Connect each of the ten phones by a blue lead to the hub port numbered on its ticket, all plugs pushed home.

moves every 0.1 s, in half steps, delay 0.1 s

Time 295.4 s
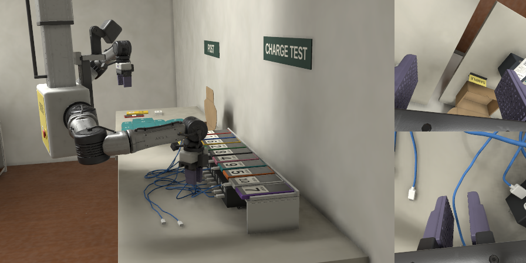C513 R488629604496600501567502574021e410588586 L406570807500600500459500591094e358551867

R472522446499536498500
R471520443499536498500
R471520443499536498500
R474520448499534498500
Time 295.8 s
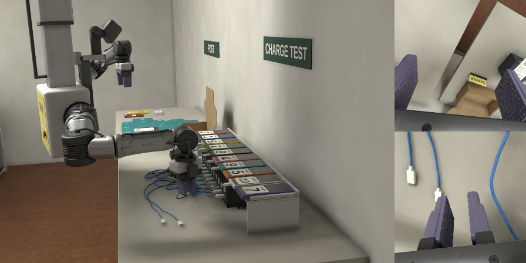C513 R482634592499600501585501553021e401589584 L406570807500600500459500591094e358551867

R478518456499530498500e472506496
R483512466498522499500e478510498
R487508475498514499500
R494506486498508499500
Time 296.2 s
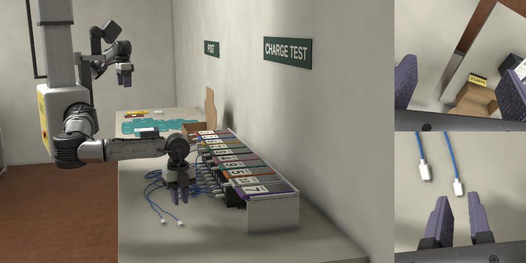C513 R478637584500600500593500538021e396590583 L406570807500600500459500591094e358551867

R498502493
R501500498500502500500
hold
hold
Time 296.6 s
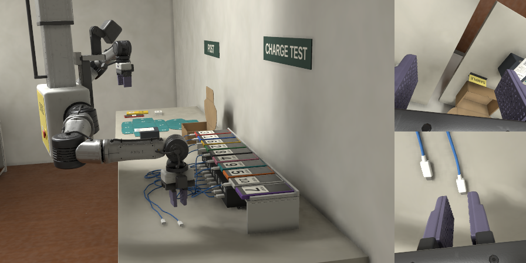C513 R478637583500600500593500536021e396590583 L406570807500600500459500591094e358551867

R499512502
R499526502
R499542502
R500550500
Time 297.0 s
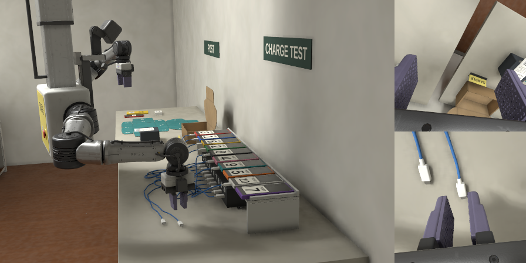C513 R478643584500600500593500536021e396590583 L406570807500600500459500591094e358551867

R500548500
R500540500
R500532500
R502524501
